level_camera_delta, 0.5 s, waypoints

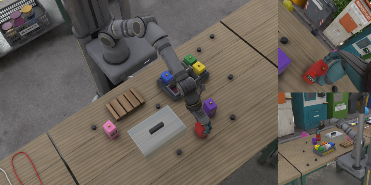R 148 1205 546, 0 100 0, 52 0 -86, 47, tips 13 9 105, 20 69 105, 5 69 105. Base. Camera 1285, -9 85 51, 99 10 0

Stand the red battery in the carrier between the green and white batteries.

R499451509500500500484t501514499i499491500m500492499 B500500500
